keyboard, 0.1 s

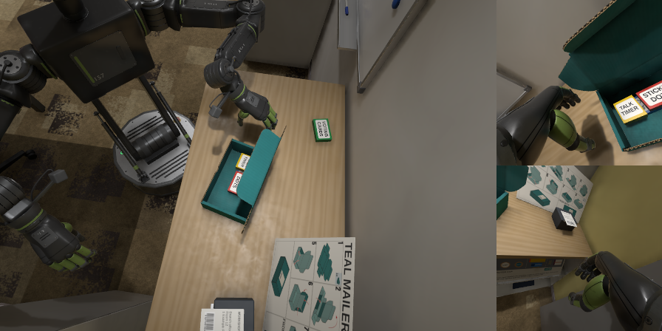R -387 726 64, 6 100 -7, 68 -9 -73, 35, tips 15 21 124, 21 72 125, 4 72 125, -12 72 122, -27 74 109. L 53 756 442, 5 100 -2, -96 6 28, 79, tips 15 1 124, 21 -94 126, 4 -94 125, -13 -95 122, -28 -96 107. Base. Camera 1689, 4 93 37, 100 -4 0

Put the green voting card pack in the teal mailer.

L> d20 r2 w32 q2
